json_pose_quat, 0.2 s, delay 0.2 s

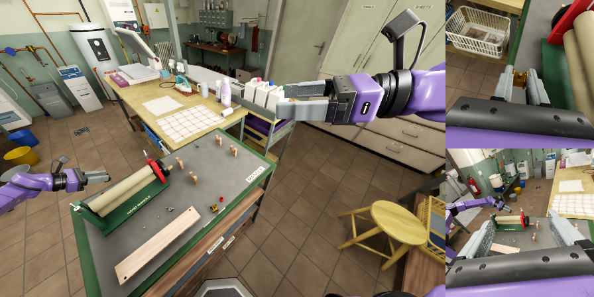R 402 -148 1369, 46 85 -25, 87 -48 -5, 94. L 560 503 953, 57 -58 -59, -72 -70 0, 26. Base. Camera 133 -4 1502, 72 -4 -69, -6 -100 0
{"right": {"position": [0.402, -0.148, 1.369], "rotation": [0.329, -0.687, -0.389, -0.518], "gripper": 0.094}, "left": {"position": [0.560, 0.503, 0.953], "rotation": [0.177, 0.821, -0.345, 0.420], "gripper": 0.026}, "base": [0.000, 0.000, 0.000]}

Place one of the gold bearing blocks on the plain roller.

{"right": {"position": [0.401, -0.149, 1.369]}, "left": {"position": [0.542, 0.471, 1.025], "rotation": [0.100, 0.867, -0.192, 0.448], "gripper": 0.000}}
